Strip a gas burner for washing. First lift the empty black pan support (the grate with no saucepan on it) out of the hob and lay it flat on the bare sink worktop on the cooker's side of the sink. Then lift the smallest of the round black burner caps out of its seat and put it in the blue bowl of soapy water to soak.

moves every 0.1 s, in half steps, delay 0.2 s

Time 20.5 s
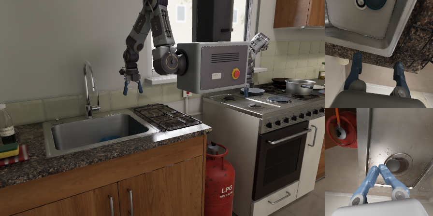C516 R644595637501600500557499582000e641501592 L460562527500600500587500550072e492458505

R523506502496452485540
R521504502496452485540
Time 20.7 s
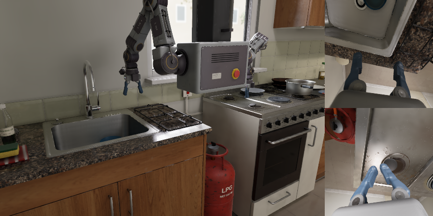C516 R646596637505600499547498588010e640500593 L460562527500600500587500550072e492458505

R521504502498452484540
R520504503498452486534
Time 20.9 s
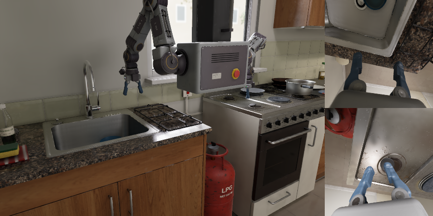C516 R648596637510600499535498594027e638500594 L460562527500600500587500550072e492458505

R521504502496452487500
R521504502496454485500
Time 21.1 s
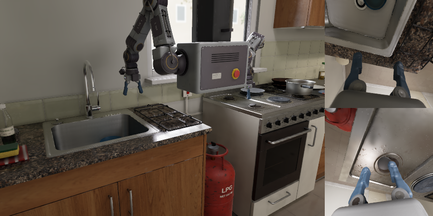C516 R650596638514599500522497597045e636499595 L460562527500600500587500550072e492458505

R521504502496454485500
R521506502498458486500e491500507
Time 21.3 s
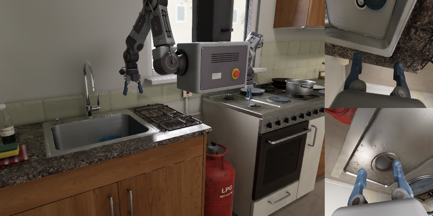C516 R651597638517598501509498600063e634499596 L460562527500600500587500550072e492458505

R520504503499464488500e497500503
R515504502498476492500
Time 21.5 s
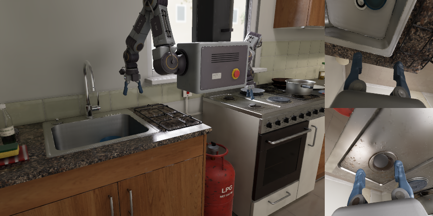C516 R653597638522598502496499600066e633498597 L460562527500600500587500550072e492458505

R509502502499486496500
R504500501499494498500
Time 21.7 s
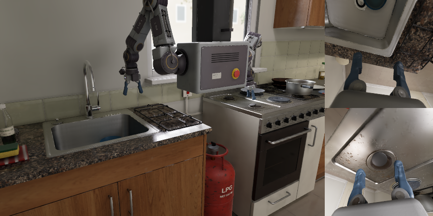C516 R655598638524597504486499599066e632498597 L460562527500600500587500550072e492457505

hold
hold
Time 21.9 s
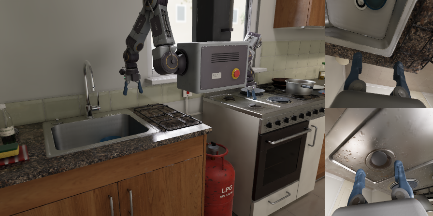C516 R655598638525597504483500599066e632498598 L460562527500600500587500550072e492457505

R500500500
hold
R502508499
R506524500
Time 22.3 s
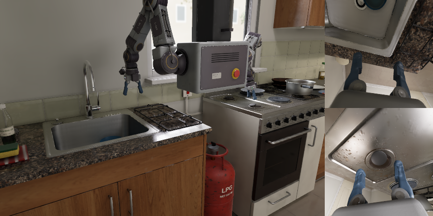C516 R656598638525597504482500598066e632498598 L460562527500600500587500550072e492457505

R511542501
R515560502
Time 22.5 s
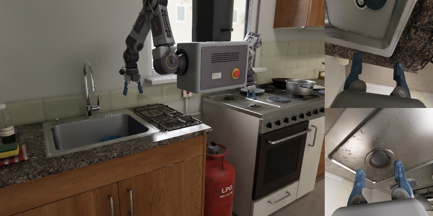C516 R656598638525597504482500598066e632498598 L460562527500600500587500550072e492457505

R517562501
R515554502
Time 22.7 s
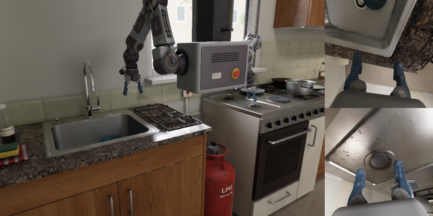C516 R657602638525597504482500598066e632501599 L460562527500600500587500550072e492457505

R511536501
R507522502
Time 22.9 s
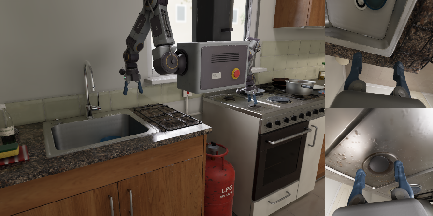C516 R658607639525597504482501598066e632505600 L460562527500600500587500550072e492457505

R502512501
hold
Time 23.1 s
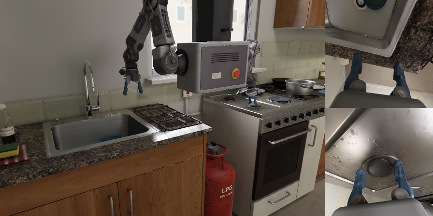C516 R659610639525597504482500598066e632508601 L460562527500600500587500550072e492457505

hold
hold
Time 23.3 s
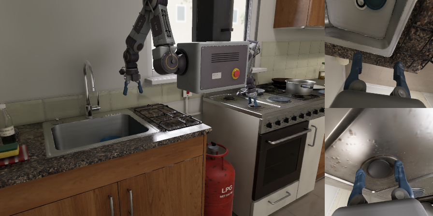C516 R659611639525597504482500598066e632509601 L460562527500600500587500550072e492457505

R500500500502500499460
R500500500500500500460
R500500500500500500460
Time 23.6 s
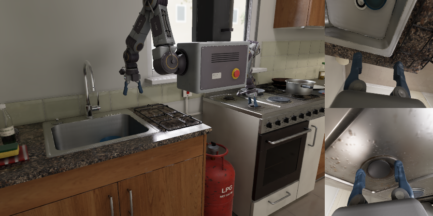C516 R659611639525597504482500598066e632510601 L460562527500600500587500550072e492457505

hold
R500500500500500500460
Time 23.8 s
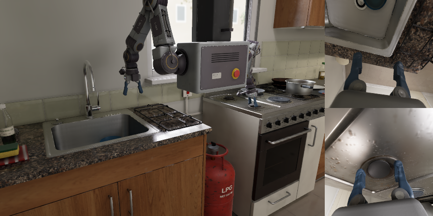C516 R659611639525597505482500598063e632509601 L460562527500600500587500550072e492457505

R500500500500500500460
R500500500500500500490
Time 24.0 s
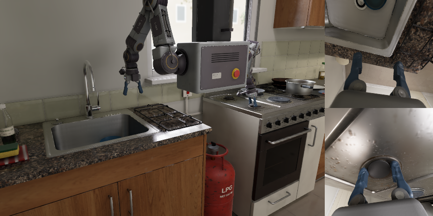C516 R659611639525597505482500598047e632510601 L460562527500600500587500550072e492457505

R500500500500500500490
R500500500500500500490
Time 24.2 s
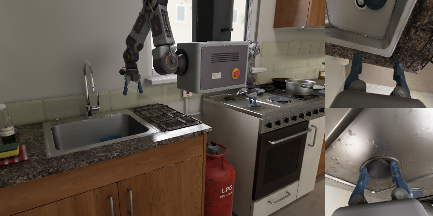C516 R659611639525597505482500598045e632510601 L460562527500600500587500550072e492457505

hold
R500498500
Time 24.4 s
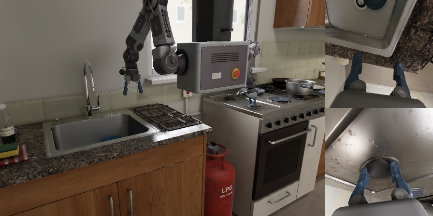C516 R659611639525597505482500598044e632510601 L460562527500600500587500550072e492457505

R500482500
R498464499500502500500
